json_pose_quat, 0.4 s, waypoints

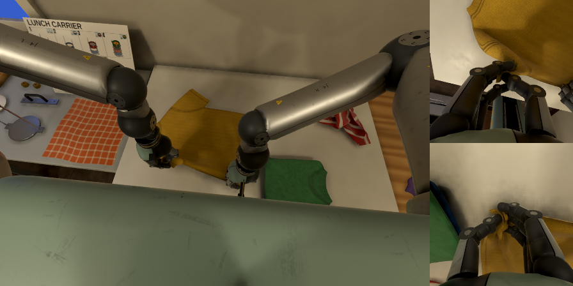R 289 -61 846, -2 2 -100, 1 100 2, 3, tips 0 -7 142, 23 3 144, 0 14 147, -23 6 144. L 314 192 919, -1 0 -100, 24 -97 0, 0, tips 0 8 141, 23 12 140, 0 -7 149, -23 14 139. Base. Head 6 64. Camera 116 7 1495, 43 4 -90, 10 -100 0
{"right": {"position": [0.289, -0.061, 0.846], "rotation": [0.010, -0.007, -1.000, -0.010], "gripper": 0.003, "thumb": [0.000, -0.007, 0.142], "index": [0.023, 0.003, 0.144], "middle": [0.000, 0.014, 0.147], "ring": [-0.023, 0.006, 0.144]}, "left": {"position": [0.314, 0.192, 0.919], "rotation": [0.000, 0.993, 0.120, -0.007], "gripper": 0.000, "thumb": [0.000, 0.008, 0.141], "index": [0.023, 0.012, 0.140], "middle": [0.000, -0.007, 0.149], "ring": [-0.023, 0.014, 0.139]}, "base": [0.000, 0.000, 0.000], "head": [0.098, 1.122]}

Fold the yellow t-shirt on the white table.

{"right": {"position": [0.289, -0.063, 0.842], "rotation": [0.011, -0.007, -1.000, -0.009], "gripper": 0.000, "thumb": [0.000, 0.001, 0.138], "index": [0.023, 0.002, 0.143], "middle": [0.000, 0.003, 0.143], "ring": [-0.023, 0.004, 0.143]}, "left": {"position": [0.315, 0.193, 0.917], "rotation": [0.000, 0.993, 0.119, -0.006], "thumb": [0.000, -0.007, 0.131], "index": [0.023, 0.011, 0.140], "middle": [0.000, 0.014, 0.138], "ring": [-0.023, 0.015, 0.139]}}
